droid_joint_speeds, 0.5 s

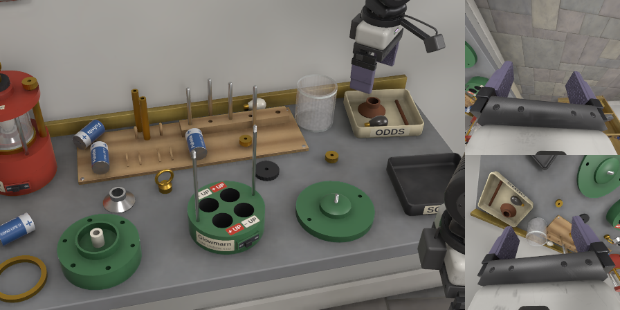R joints -21 23 -16 124 15 -96 54, 239 -240 185, 0 0 -100, 48 88 0, 94. L joints -28 25 -17 128 13 -93 28, 200 240 185, 0 0 -100, 0 100 0, 94. Torso joints 639. Base. Camera 426 705 786, 5 -76 -65, -100 -7 0

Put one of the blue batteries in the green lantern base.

[0.00, 0.00, 0.00, 0.00, 0.00, 0.00, 0.00, 0.00, 0.00, 0.00, 0.00, 0.00, 0.00, 0.00, 0.00, 0.00, 0.000, 0.195, 0.057, -0.567]
